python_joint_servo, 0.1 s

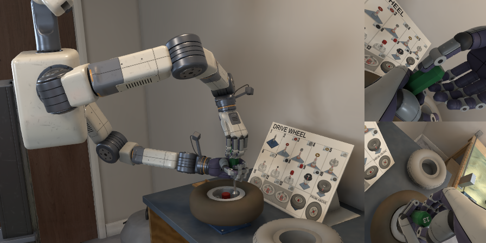R joints 104 15 -122 79 97 -78 137, 597 -90 1106, -8 33 -94, 21 -92 -34, 28, tips 15 25 124, 21 69 125, 4 66 125, -12 66 122, -27 68 109. L joints 26 4 -48 73 -47 -4 161, 611 -146 1053, 23 -97 -3, -97 -23 6, 10, tips 15 -7 124, 19 -31 83, 6 -33 82, -9 -30 79, -18 -32 71. Torso joints 879. Base. Camera 86 -1429 1562, 24 94 -24, 96 -26 -6
right.servo_j([1.811, 0.261, -2.124, 1.382, 1.700, -1.366, 2.395])
right.gripper.move(0.028)
right.move_thumb(0.015, 0.025, 0.124)
right.move_index(0.021, 0.069, 0.125)
right.move_middle(0.004, 0.066, 0.125)
right.move_ring(-0.012, 0.066, 0.122)
right.move_little(-0.027, 0.068, 0.109)
left.servo_j([0.448, 0.076, -0.845, 1.279, -0.822, -0.074, 2.809])
left.gripper.move(0.010)
left.move_thumb(0.015, -0.007, 0.124)
left.move_index(0.019, -0.031, 0.083)
left.move_middle(0.006, -0.033, 0.082)
left.move_ring(-0.009, -0.030, 0.079)
left.move_little(-0.018, -0.032, 0.071)
torso.move(0.879)
base.move(0.000, 0.000, 0.000)

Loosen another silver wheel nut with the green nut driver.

right.servo_j([1.816, 0.313, -2.118, 1.452, 1.580, -1.246, 1.951])
right.gripper.move(0.009)
right.move_thumb(0.020, 0.068, 0.104)
right.move_index(0.020, 0.043, 0.116)
right.move_middle(0.004, 0.057, 0.121)
right.move_ring(-0.012, 0.063, 0.122)
right.move_little(-0.027, 0.065, 0.109)
left.servo_j([0.444, 0.072, -0.840, 1.275, -0.826, -0.070, 2.807])
left.move_thumb(0.014, -0.007, 0.124)
left.move_ring(-0.009, -0.030, 0.078)
left.move_little(-0.017, -0.032, 0.072)
torso.move(0.880)
